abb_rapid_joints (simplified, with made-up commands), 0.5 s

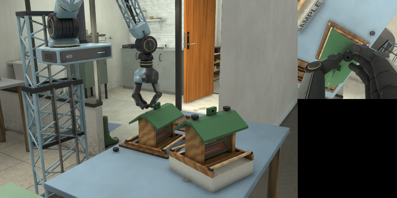R joints 14 45 30 127 -60 24 -146, 549 98 226, -1 -1 -100, -85 -53 1, 23, tips 0 -23 176, 30 15 177, 0 24 179, -30 15 176. Torso joints 737. Base. Camera 1483 -933 609, -64 72 -25, 75 66 -3
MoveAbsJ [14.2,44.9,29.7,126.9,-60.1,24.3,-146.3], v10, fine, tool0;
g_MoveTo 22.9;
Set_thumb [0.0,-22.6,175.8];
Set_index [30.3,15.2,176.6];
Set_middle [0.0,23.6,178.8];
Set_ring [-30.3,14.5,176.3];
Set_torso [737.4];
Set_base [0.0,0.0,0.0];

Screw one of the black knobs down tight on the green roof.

MoveAbsJ [13.4,46.4,28.7,126.2,-61.0,23.9,-145.7], v30, fine, tool0;
g_MoveTo 7.9;
Set_thumb [0.0,-13.5,173.3];
Set_index [30.3,14.6,176.9];
Set_middle [0.0,10.7,174.8];
Set_ring [-30.3,13.5,176.3];
Set_base [0.1,0.0,0.0];
